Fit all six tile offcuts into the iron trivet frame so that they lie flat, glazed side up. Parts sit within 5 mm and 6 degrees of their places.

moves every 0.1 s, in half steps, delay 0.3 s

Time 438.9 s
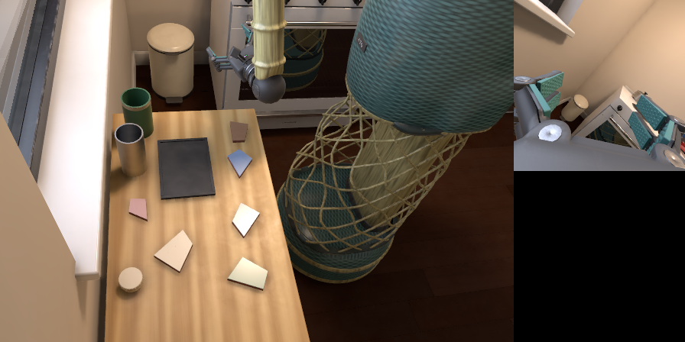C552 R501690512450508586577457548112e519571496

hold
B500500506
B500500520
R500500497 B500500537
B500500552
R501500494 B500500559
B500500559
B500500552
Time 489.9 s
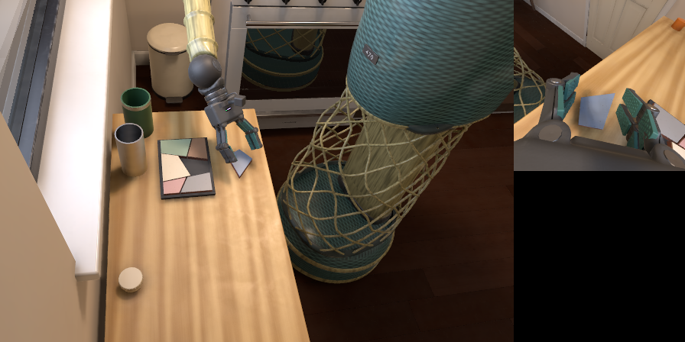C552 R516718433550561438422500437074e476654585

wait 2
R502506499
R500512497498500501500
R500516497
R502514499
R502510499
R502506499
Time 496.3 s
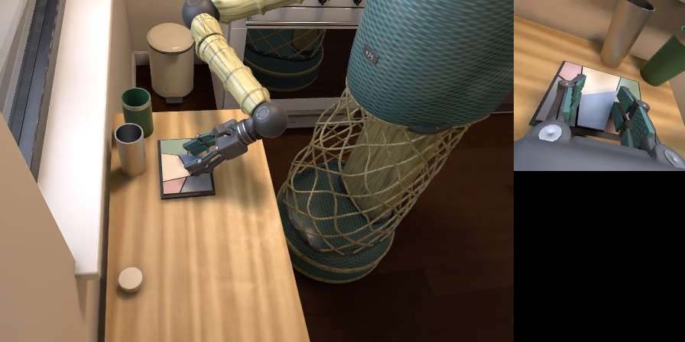C552 R485718423422561488485499599056e480688540

hold
hold
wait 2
R500500500500500500510
R500500500500500500508
hold
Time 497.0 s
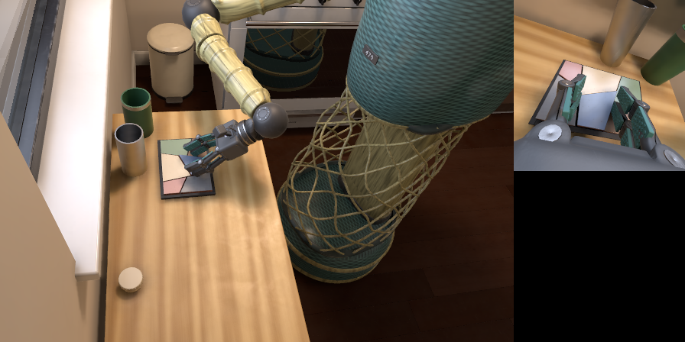C552 R485718423422561488484499599056e480688540

hold
R502498499
R502494499
R500488500
R500478500
R500468500500500500514
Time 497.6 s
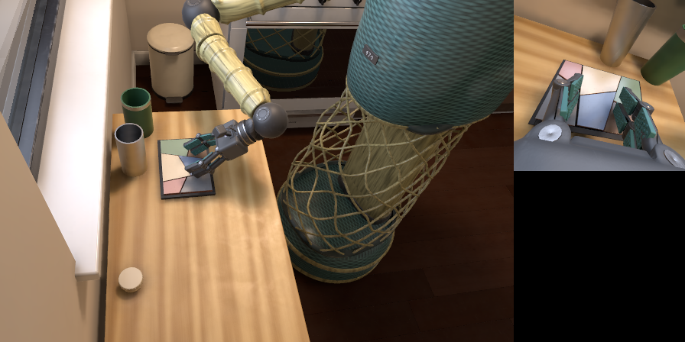C552 R485718423422561488484499599064e480688540

R500454500
R500440500500500500530
R502434499
R502436499500502500522
R499444498e487458489
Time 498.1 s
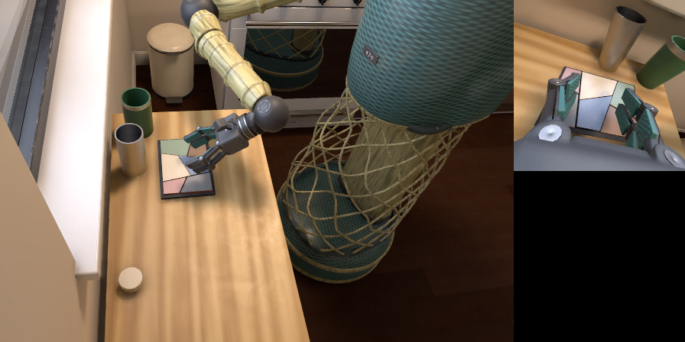C552 R485711423422561488484499599078e478684539

R499456498e483442493
R500470500e485446496
R500482500e490460497
R500492500
hold
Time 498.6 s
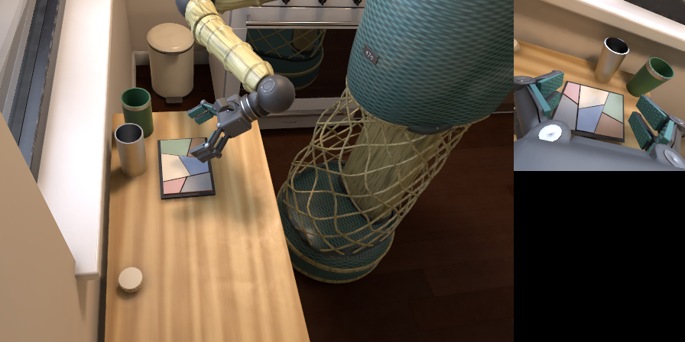C552 R485696423422561488485499599112e475673537

hold
hold
hold
hold
hold
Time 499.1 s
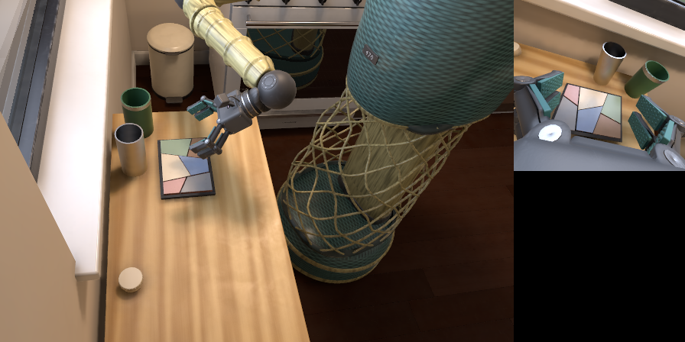C552 R485693423422561489485499599112e474668536

hold
hold
hold
hold
hold
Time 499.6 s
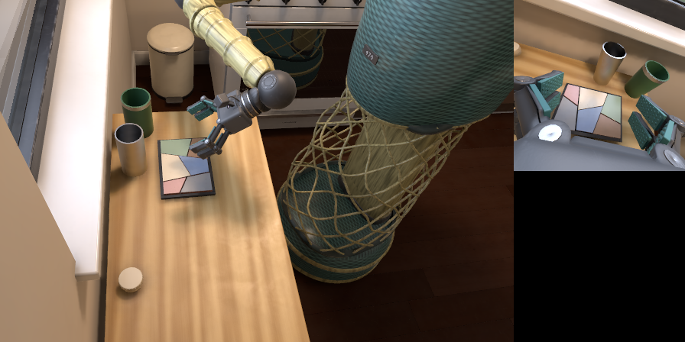C552 R485693423422561489485499599112e474668536

done
